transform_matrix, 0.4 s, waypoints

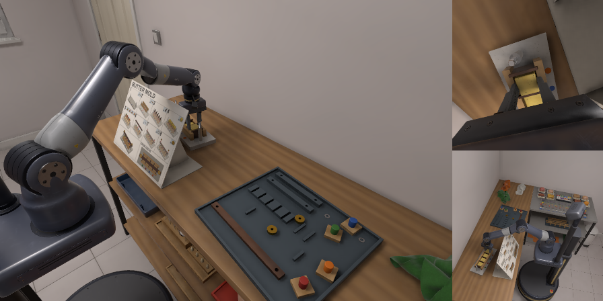R 653 179 71, 0 0 -100, -98 19 0, 41. Base. Camera 69 -692 649, 55 61 -57, 74 -67 0
matrix: -0.189 -0.982 -0.003 0.653 -0.982 0.189 -0.002 0.179 0.003 0.003 -1.000 0.071; gripper: 0.041
base: 0.000 0.000 0.000

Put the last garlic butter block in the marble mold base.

matrix: -0.196 -0.981 -0.004 0.653 -0.981 0.196 -0.003 0.177 0.004 0.003 -1.000 0.071; gripper: 0.039
base: 0.000 -0.001 0.000
